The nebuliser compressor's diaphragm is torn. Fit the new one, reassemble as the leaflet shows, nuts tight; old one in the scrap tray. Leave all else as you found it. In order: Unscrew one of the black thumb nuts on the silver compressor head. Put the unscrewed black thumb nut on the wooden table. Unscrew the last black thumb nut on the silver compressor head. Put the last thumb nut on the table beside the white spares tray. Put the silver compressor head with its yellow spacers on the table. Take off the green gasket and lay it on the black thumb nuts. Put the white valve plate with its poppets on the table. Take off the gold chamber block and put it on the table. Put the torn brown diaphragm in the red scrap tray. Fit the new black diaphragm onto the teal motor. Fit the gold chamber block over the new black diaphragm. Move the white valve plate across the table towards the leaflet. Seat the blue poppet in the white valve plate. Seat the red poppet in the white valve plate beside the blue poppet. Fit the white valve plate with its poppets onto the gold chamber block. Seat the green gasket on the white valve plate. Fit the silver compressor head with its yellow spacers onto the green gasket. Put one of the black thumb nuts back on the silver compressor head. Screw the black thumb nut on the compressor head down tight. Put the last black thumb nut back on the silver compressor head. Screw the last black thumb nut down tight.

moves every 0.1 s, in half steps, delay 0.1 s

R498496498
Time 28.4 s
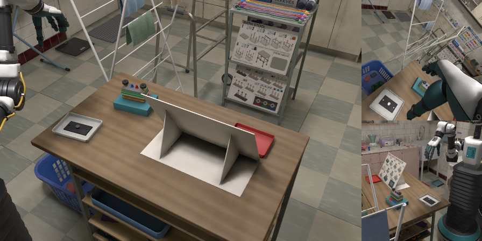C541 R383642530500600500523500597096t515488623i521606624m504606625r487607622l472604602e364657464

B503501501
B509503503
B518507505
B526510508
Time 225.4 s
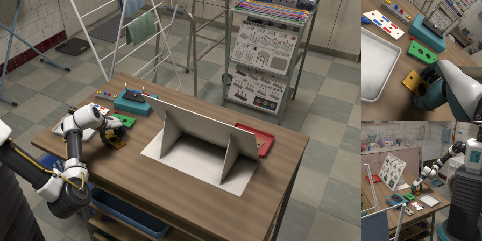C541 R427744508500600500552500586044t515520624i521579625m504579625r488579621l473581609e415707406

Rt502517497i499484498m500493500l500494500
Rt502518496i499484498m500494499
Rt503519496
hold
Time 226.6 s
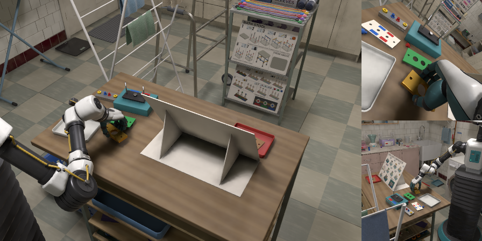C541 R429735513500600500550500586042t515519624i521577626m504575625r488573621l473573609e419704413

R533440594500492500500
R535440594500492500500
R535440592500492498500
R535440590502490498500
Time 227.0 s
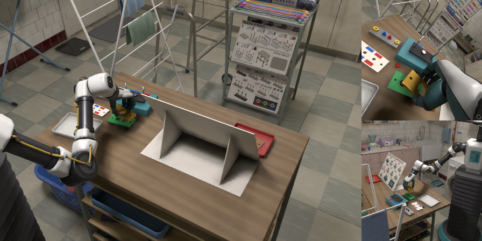C541 R437724532499600499545501589042t515519624i521577626m504575625r488573621l473573609e415707437

R535440590502490498500
R537450593502492500500
R537462593502492500500
R530478578502494500500
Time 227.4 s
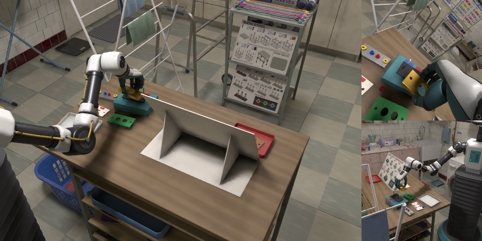C541 R445713551499600500539501592042t515519624i521577626m504575625r488572621l473573609e409699462

R523488558504494498500
R510494529
hold
R500496498
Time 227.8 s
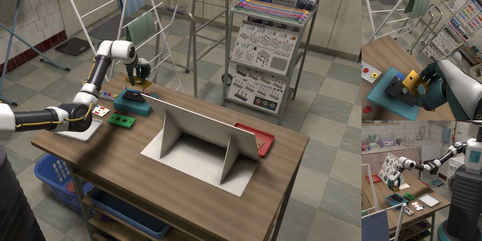C541 R450710564499600500535500594042t515519624i521577626m504575625r488572621l473573609e406689475

hold
hold
R496496498500496498500
R492496497500490498500t501520496
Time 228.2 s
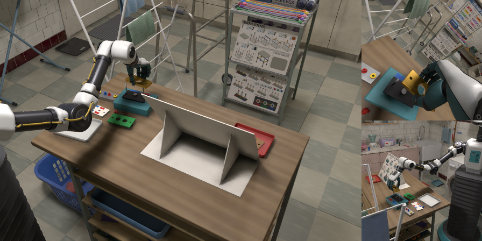C541 R450710564499600501535499594042t515519624i521577626m504575625r488572621l473573609e406689475

R488496497500482498500
R488496497502476498500
R490498499502478500500
R492498499500484500500t501518496i500487498m501496499
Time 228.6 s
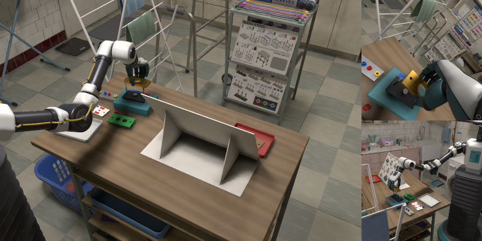C541 R449711564501600501524499597042t515519624i521577626m504575625r488573621l473573609e406689475

R494496498t501516497i500488498
Rt501515497m501497499
Rm500497499
Rt502515497i499489498
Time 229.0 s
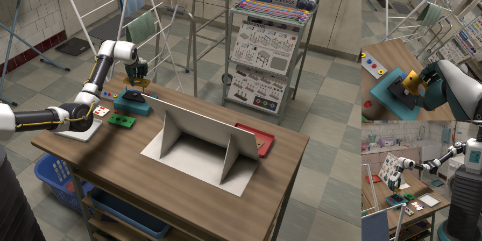C541 R448711564500600501517499599042t515519624i521577626m505575625r488573621l473573609e407688474

Rt502516497i499488498
Rt502517497m500496499
Rt502519496i500487498
R496494494
hold
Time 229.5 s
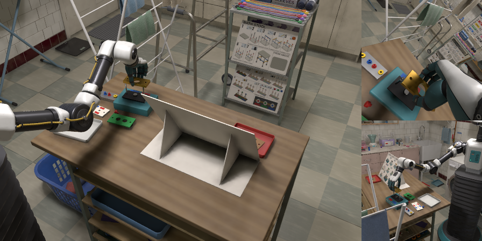C541 R448711564500600501517499599042t515519624i521577626m504575625r488573621l473573609e407688474

hold
Rt502517497
hold
R498494498
R494496498
R486500501500502498500t502516497i499488498
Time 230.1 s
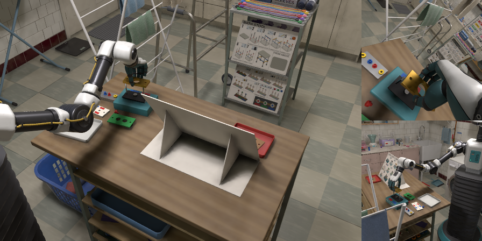C541 R448711564500600501517499599042t515519624i521577626m504575625r488573621l473573609e407689474

R480504504
R482502503
R490502501502502500500
R494506500t502518496
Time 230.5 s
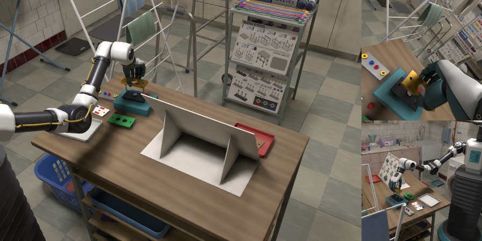C541 R445712565501600501518499598042t515519624i521577626m504575625r488572621l473573609e405690474

R498508498
R498506498
R498502496
hold
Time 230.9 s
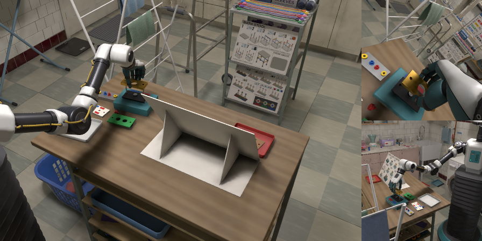C541 R445714565501600502519498598042t515519624i521577626m504575625r488573621l473573609e405691474

hold
hold
R498504498
R498516498
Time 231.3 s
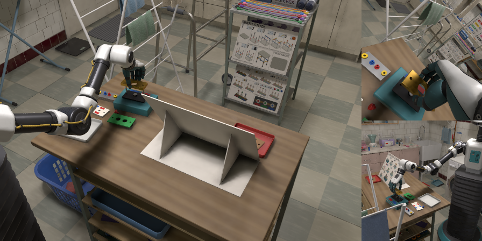C541 R445715565501600502519498598042t515519624i521577626m504575625r488573621l473573609e405691474

R496530498
R496538498
R498542498
R498540498
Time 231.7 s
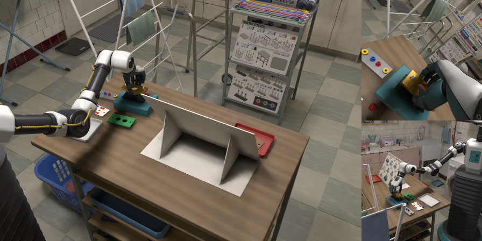C541 R445722565501600501519498598042t515519624i521577626m504575625r488573621l473573609e404693473

R498532496
R498520498t502514497i499490498m500497499
R498510498t501505500i500497500m500499500
Rt500499500i500501500m500501500r500501500l500501500
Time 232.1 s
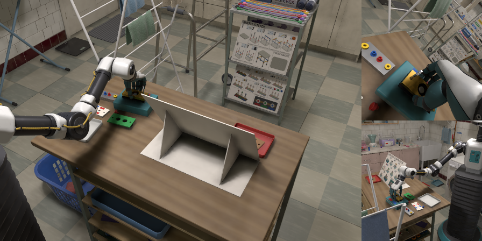C541 R445729565501600502519498598042t515519624i521577625m504575625r488572621l473573609e403695472

Rt500497500i500503500m500503500r500504500l500504500
Rt500495500i500505500m500505500r500506500l500506500
Rt500492500i500506500m500507500r500509500l500508500
Rt500495500i500502500m500504500l500507500
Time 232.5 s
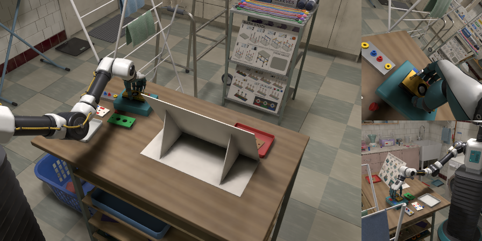C541 R445729565501600502519498598051t515515624i521582626m504579625r488577621l473578609e403695472

Rl500505500
Rl500503500
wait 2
R498482496
R498466496t500495500i500505500m500505500r500505500l500505500
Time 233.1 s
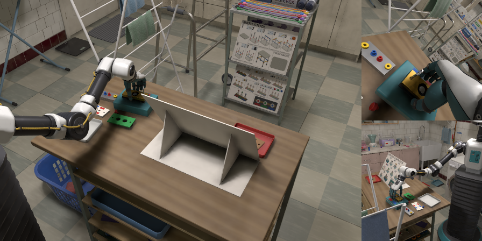C541 R445729565501600502519498598057t515511624i521583626m504582625r488583621l473585609e403695472

R498444498
R494428498498502500500
R477418494498506500500i500501500
R453422488498510502500
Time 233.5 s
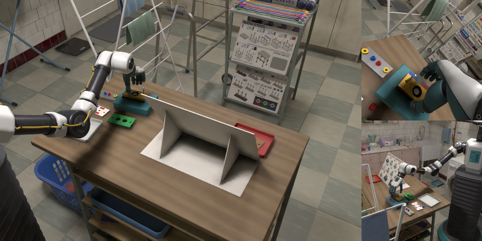C541 R444720565501600501519499598066t515507624i521587626m504587625r488587621l472590609e404693473

R418448480498520502500
R392480474498526500500
R382512473498528500500
R388532475498528500500
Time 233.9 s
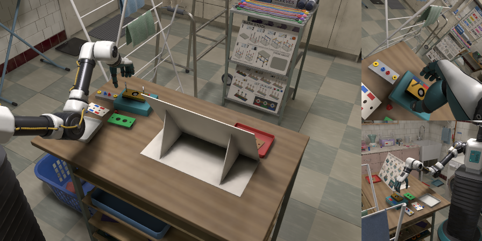C541 R430710562500600500531499595066t515506624i521588626m504587625r488587621l473590609e397698473

R402560478498524500500
R416582481500520500500
R432592483500516500500
R447586488500512500500
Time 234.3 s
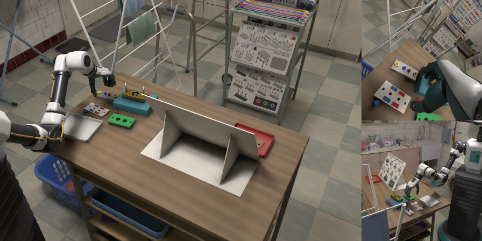C541 R410721558500600500547500588066t515506624i521588626m504587625r488587621l473590609e378710469

R469554492
R488520495500502500500
hold
hold
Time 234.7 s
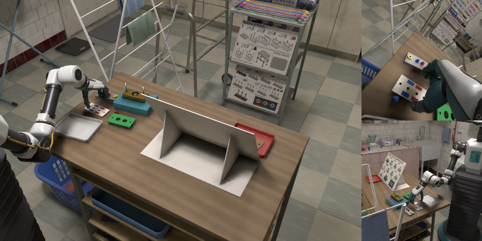C541 R403733556500600500552500585066t515506624i521587626m504587625r488587621l473590609e370715464

hold
R498524498
R498550498
R498554496
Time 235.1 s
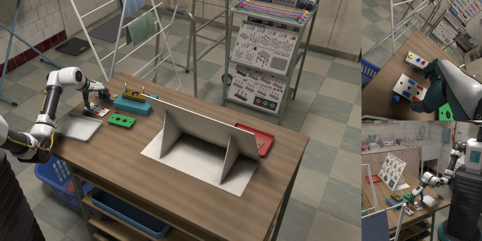C541 R403737556500600500552500585066t515506624i521587626m504587625r488587621l473590609e370715464

R498532498
R498514498500502500500
hold
hold
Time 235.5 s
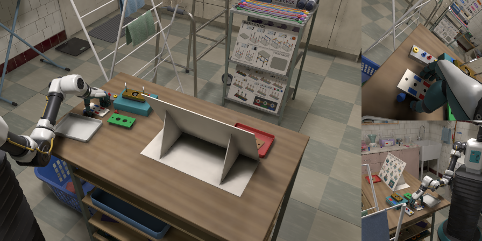C541 R403743556500600500553500585066t515506624i521587626m504587625r488587621l473590609e369716461

Rt500506500i500495500m500494500r500495500l500494500
R498496498t500502500i500500499m500499500
R498498498t500509500i500497500m500498500r500495500
Rt500504500i500495500m500495500r500495500l500495500
Rt500504500m500495500r500495500
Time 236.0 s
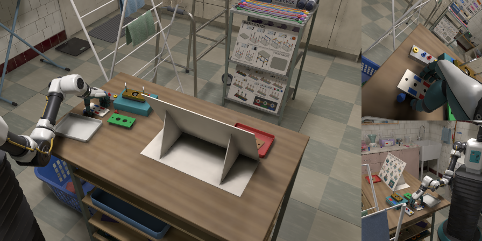C541 R403743556500600500553500585060t515510624i521586625m504585625r488583621l473584609e369716461

Rt500504500i500495500m500495500
Rt500502500i500499500m500499500
Rt500511499i500495500m500498500r500497500l500498500
Rt501519497i500491499m500496499
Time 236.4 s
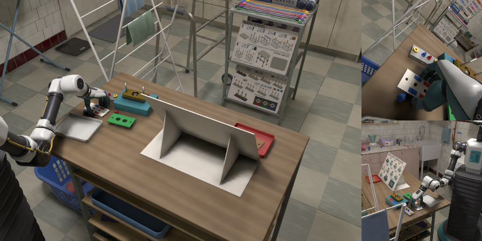C541 R403744556500600500553500585050t515514625i521580625m504579625r488579622l473580609e369716461

Rt501521496i500489499m500495499
Rt501521496i500487498m500492499r500496499l500498500
Rt500521496l500497500
hold
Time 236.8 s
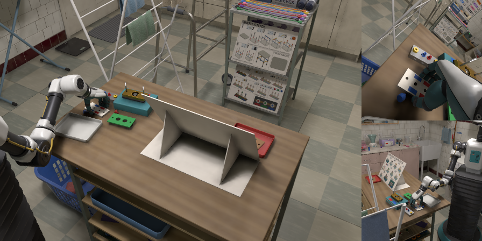C541 R403744556500600500553500585047t516517624i521579625m504579625r488578621l473577609e369716461

Rt500520496i500488498r500497500
Rt499517497i500490499m500494499
Rt499514498i500492499m500495499r500498500
R498490498t499512498i500493499
R498480498t499511498m500496499
R498460498t499510498i500494499
R500438494t499512498
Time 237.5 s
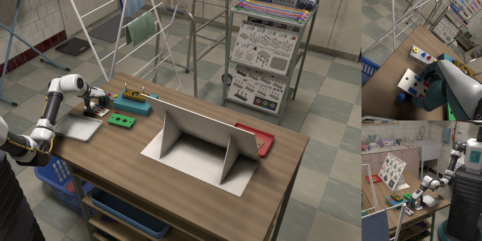C541 R403742556500600500553500585048t515516624i521578625m504578625r487578622l473575609e369716461

R510434471500504500500t500517497i500492499m500495499
R523452438500508500500t501521496i500490499m500494499r500497500
R535478407500514500500t501522496i500489499
R542498390500516500500t500521497l500499500
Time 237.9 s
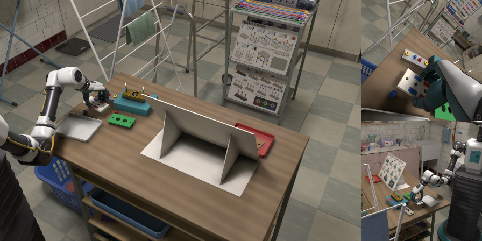C541 R405732550500600500555500583047t515516624i521578625m504578625r487578622l473575609e372717460

R543506384500518500500t500518497i499490499
R543510382498518500500t500515498i499491499
R543510384498518500500t500512498i500493499m500495499
R545510384498518500500t499510499i500494499m500496499r501498499
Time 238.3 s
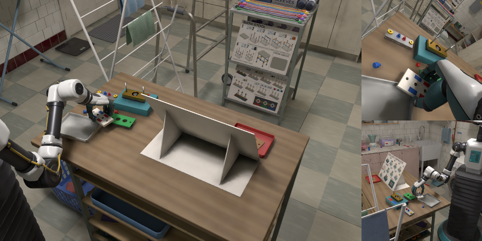C541 R414733527500600501565499576047t515516624i520578625m504578625r487577622l473574609e383723439

R545510386498516500500t499509499i500495499
R540510395498516500500
R528506422498512500500t500514498i500494499r500499500
R513502459t500517497i500492499m501495499
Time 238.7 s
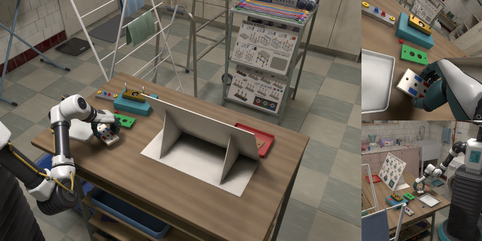C541 R423735504500600500574500568048t515515625i521578625m504578625r488577621l473574609e405715412

hold
Rr500498500
Rt501515498m500495499
hold
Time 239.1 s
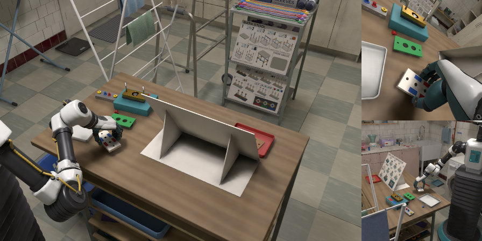C541 R425736499500600500575500566047t515516624i521578625m504578625r488577621l473574609e413709405

Rt500513498i500493500
R498498502
hold
Rt500512498i500494499m500496499
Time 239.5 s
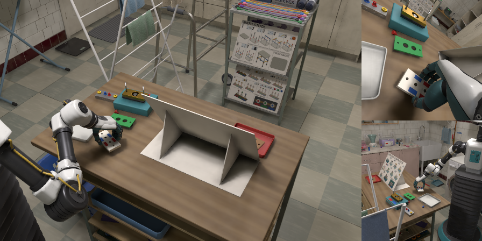C541 R425736499500600499575501566048t515516624i521578626m504578625r488577622l473574609e413709405

R498498502t500511499r500499500
Rt500510499i500495499
Rt500512498i500494499
R496498502t501516498i500493499m500495499r500498500
